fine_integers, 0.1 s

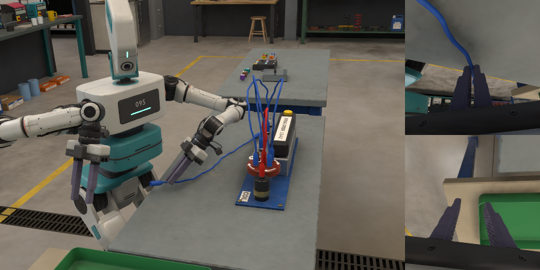R 376 -436 162, 10 -37 -93, 97 26 0, 44. L 337 -42 41, -33 -60 -73, 90 -44 -5, 6. Base. Camera 1429 -1024 826, -63 67 -38, 74 67 -4
37572,-43623,16221,17160,22315,-3372,4449,33695,-4152,4080,22218,14229,-9108,589,0,0,0

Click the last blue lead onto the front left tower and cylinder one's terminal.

37571,-43639,16179,17165,22322,-3362,4449,36010,-7505,4113,21629,15868,-8819,136,-22,-9,0
